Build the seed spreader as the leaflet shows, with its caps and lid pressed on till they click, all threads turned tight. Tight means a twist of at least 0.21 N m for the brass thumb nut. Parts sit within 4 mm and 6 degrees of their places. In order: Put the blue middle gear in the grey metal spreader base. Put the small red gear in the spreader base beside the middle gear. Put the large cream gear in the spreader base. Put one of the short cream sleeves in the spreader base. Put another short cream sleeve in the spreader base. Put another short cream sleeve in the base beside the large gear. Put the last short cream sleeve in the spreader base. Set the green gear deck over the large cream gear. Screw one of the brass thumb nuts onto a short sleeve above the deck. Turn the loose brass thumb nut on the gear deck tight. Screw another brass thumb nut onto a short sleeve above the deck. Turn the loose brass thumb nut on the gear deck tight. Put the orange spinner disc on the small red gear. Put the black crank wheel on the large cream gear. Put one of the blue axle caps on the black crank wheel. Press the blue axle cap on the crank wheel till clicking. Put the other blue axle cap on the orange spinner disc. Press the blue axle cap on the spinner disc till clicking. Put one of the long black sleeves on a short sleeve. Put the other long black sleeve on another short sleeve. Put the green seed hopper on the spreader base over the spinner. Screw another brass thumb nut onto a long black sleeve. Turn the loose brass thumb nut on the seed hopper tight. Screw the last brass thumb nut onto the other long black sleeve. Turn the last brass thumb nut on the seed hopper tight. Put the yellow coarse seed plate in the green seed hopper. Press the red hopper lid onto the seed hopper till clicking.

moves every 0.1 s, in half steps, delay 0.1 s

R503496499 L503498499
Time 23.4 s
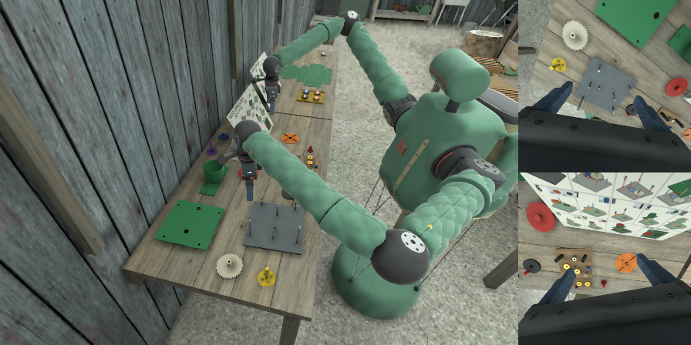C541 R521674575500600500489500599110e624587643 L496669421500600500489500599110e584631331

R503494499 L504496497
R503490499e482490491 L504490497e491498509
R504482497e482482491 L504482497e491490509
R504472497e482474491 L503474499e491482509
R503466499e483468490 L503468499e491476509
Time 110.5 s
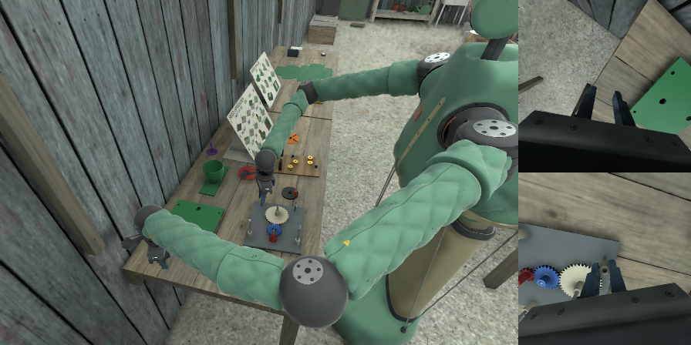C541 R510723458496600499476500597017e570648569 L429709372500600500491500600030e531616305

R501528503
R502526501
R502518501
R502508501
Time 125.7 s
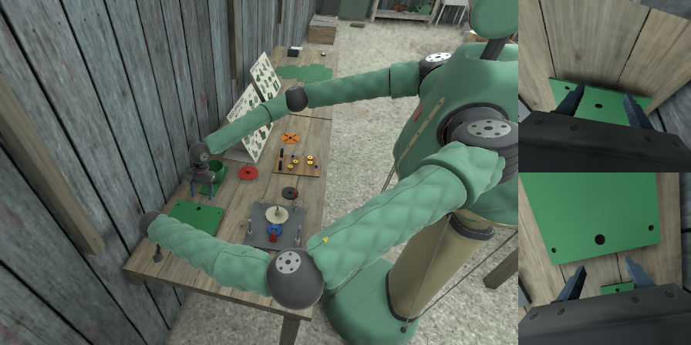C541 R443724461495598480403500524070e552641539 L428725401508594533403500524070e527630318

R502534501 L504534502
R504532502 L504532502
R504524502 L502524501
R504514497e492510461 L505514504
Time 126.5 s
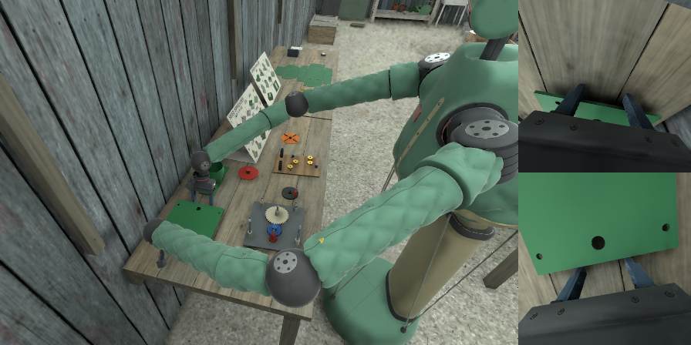C541 R443734459495598480403500524070e552645534 L429735402508594533403500524070e527636322

R500496496 L503496508
R502490496 L504490506
R502480496 L504480506e489500523
R500470496499496502500 L508470506502496501500e492494512
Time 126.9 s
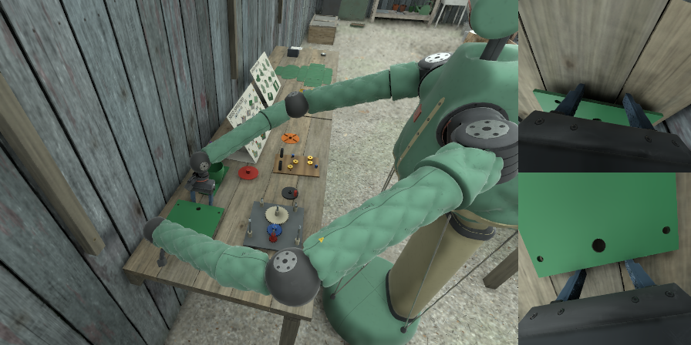C541 R443734459495598480403500524070e551645534 L429735403508594533403500524070e527636322

R495468497499488502500 L518468504502488501500
R488472497500480500500 L530472501502480501500
R484480497498472499500 L539480501500472500500
R480486495497466501500 L546488502501468498500
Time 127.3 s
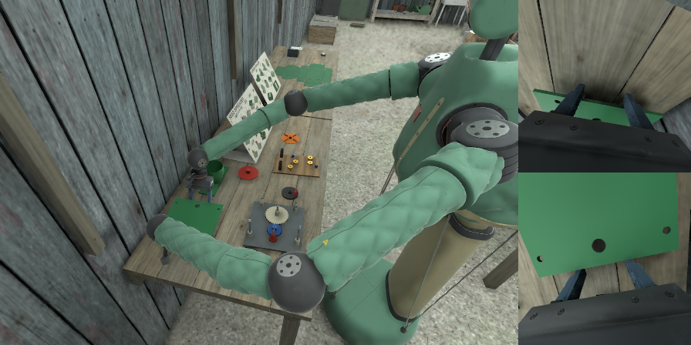C541 R441730459497598480401500516070e550643533 L432730402505594534401499516070e528632316

R479492492499466502500 L547494505503466499500
R478494490499466502500 L546496506502466501500
R479496488497464501500 L547496509500466500500e510496485
R482498487497466501500 L546496511501466498500e507498490
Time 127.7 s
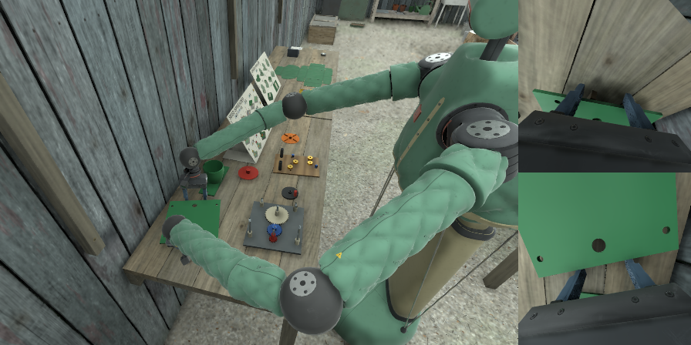C541 R436729459502598480400500491070e547642523 L441729401496594534400499491070e534630306

R485500486500466500500 L545500513503468499500e505504494
R490506484500472500500 L539510512503472499500
R499512488498480499500 L525516512502482501500
R510514494 L515518511502492501500
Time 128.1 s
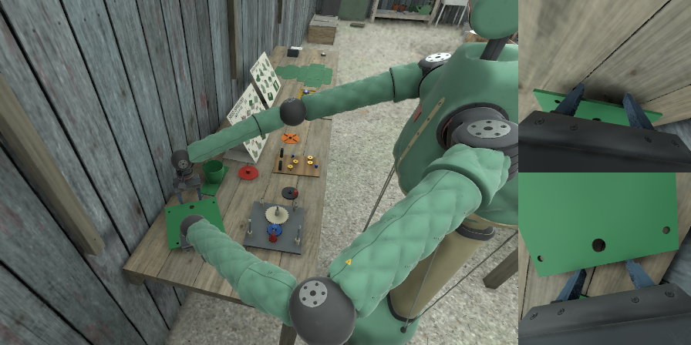C541 R431730457507598481405501468070e545641506 L449731402489594532405500468070e537627301

R518510495499498502500 L507514508
R521502497499500502500 L503506508500500500500
hold
hold
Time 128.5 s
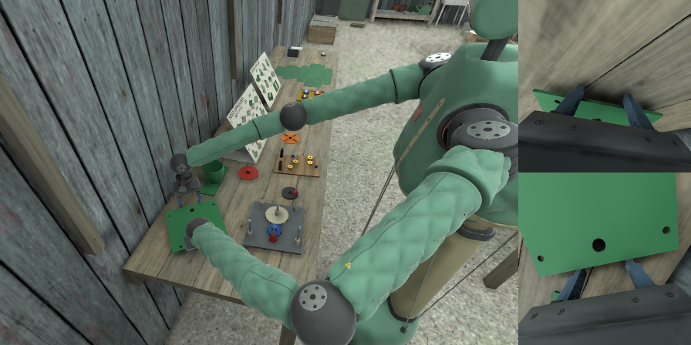C541 R431734456508598481407501464070e545642501 L451735403488594532407500464070e537629301

hold
R513492500 L501496503
R514490507 L503496499
R515490516 L503496493
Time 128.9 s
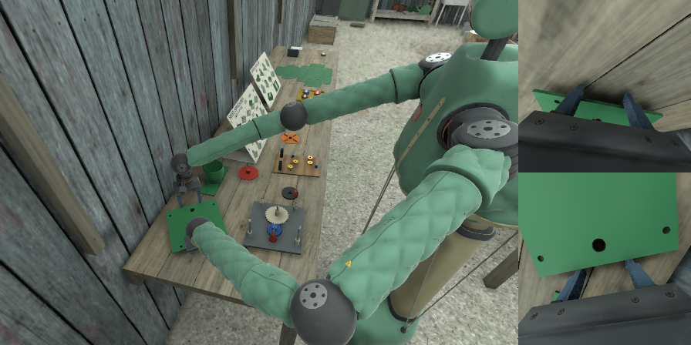C541 R431734457508598481407501464070e545642501 L451735403488594532407500464070e537629301

R516486521 L508494488
R515474514499500502500 L506480492
R512464508499504502500 L504464497500504500500
R517454493497516501500e497486507 L498452504498522499500e487490514
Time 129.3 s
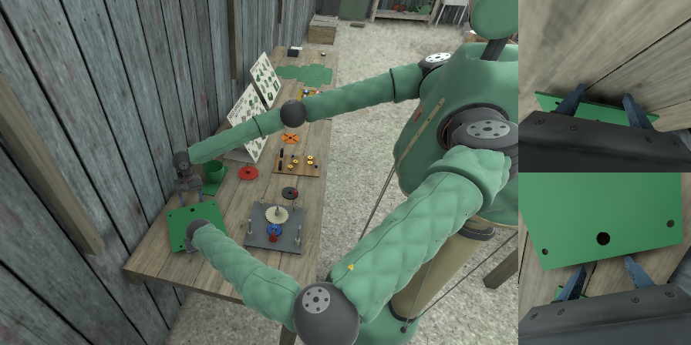C541 R432732459508598481407500464070e546642510 L452734401487594532407500464070e539628299

R527452484496532498500e501488534 L496452505496540498500e480490528
R540464481496546500500 L491464509496554500500e470500539
R548480474494554499500 L489478508494562499500
R551488473494558499500 L488484506493564501500
